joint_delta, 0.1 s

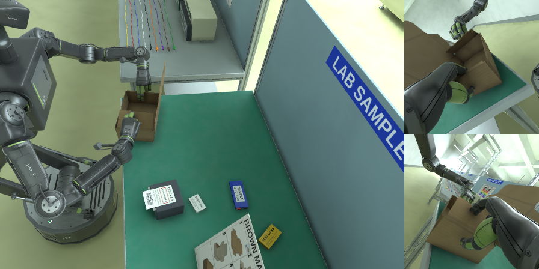R joints 34 50 -48 107 123 -40 -69, 416 -57 94, 11 64 -76, 12 75 65, 68, tips 15 7 124, 23 91 125, 6 88 125, -10 40 66, -21 39 60. L joints 31 39 -22 84 101 -85 -74, 458 196 34, 2 -35 -94, 1 94 -35, 2, tips 13 -50 120, 23 -67 124, 7 -69 125, -10 -43 55, -22 -41 51. Torso joints 379. Base. Camera 531 -945 1117, 15 62 -77, 99 -12 10

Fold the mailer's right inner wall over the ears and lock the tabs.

R518487477496470510525490t500505500i500492500m500495500r500500500l500500500 L496497494491493498490498t507471481i498519494m499523490r499500500l501501501
